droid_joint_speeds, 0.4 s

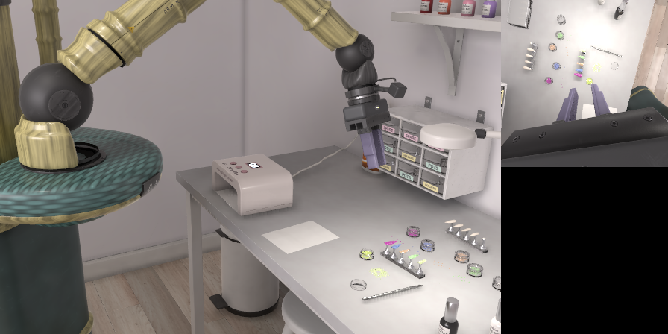R joints -48 49 -15 84 -11 42 67, 564 326 212, 29 -18 -94, -35 -93 7, 26. Torso joints 715. Camera 619 -722 567, -28 90 -34, 95 30 1

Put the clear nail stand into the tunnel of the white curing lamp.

[-0.56, 0.50, -0.51, -0.15, -0.03, -0.07, 0.95, 0.76, 0.000]
